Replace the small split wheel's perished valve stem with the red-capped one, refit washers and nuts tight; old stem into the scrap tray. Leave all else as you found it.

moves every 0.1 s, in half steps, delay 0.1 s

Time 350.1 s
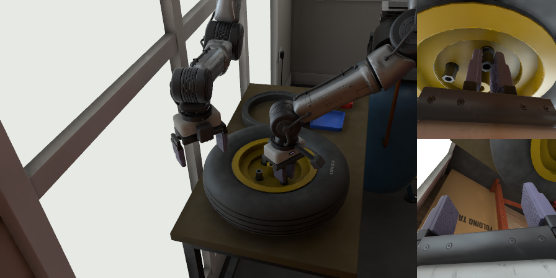C536 R480645435500600500591500541094e500609513 L531683451500600500409500459016e599592449

L500498500500626500500e482474482
L500498500500626500500
L500498500500626500500
L500498500499626502500
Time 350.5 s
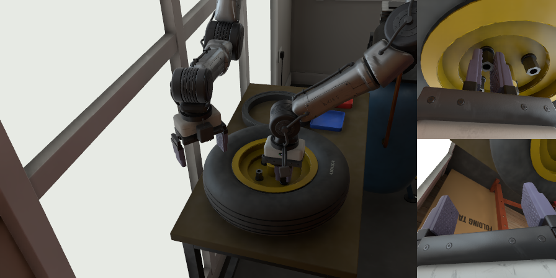C536 R480645435500600500591500541094e500609513 L531683451500600500411500545016e596588446

L499498502500626500500e479476487
L499498502500626500500
L499498502502618501500
L499498502500578500500
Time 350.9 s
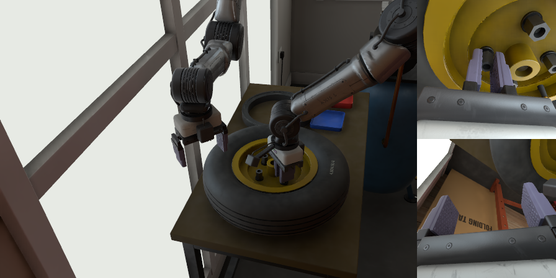C536 R480645435500600500591500541094e500609513 L531683451500600500479500598016e592583444

hold
L499498502502506501500
hold
hold
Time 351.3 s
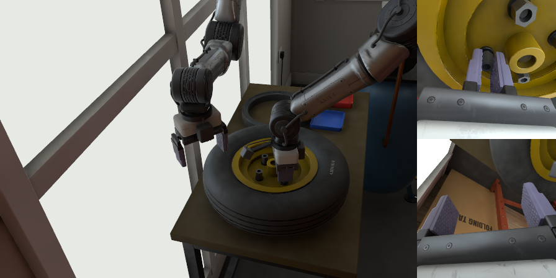C536 R480645435500600500591500541094e500609513 L531683451500600500503500600016e591582443

hold
L499498502500498500510
L499498502500498500508
L499498502502500501500
hold
L500500500500492500500
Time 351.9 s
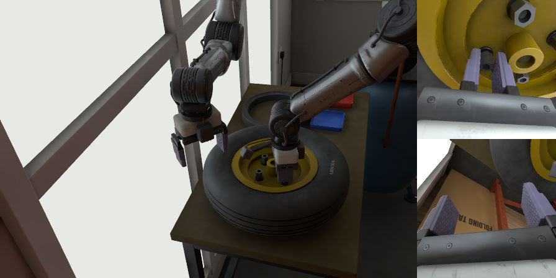C536 R480645435500600500591500541094e500609513 L531683451500600500503500600024e591582443

L500500503500450500500
L500500500500404500500e509510505
L500500497500380500500
L500500494500374500500
